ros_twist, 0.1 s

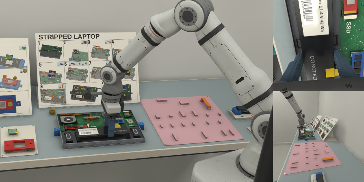R 523 298 40, 0 0 -100, 97 -26 0, 57. Base. Camera -715 975 923, 75 -47 -46, -49 -87 8

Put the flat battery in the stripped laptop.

twist: {linear: {x: 0.003, y: 0.007, z: -0.040}, angular: {x: 0.00, y: 0.00, z: 0.00}}
gripper: {position: 0.047}
cmd_vel: {linear: {x: 0.000, y: 0.000}, angular: {z: 0.00}}
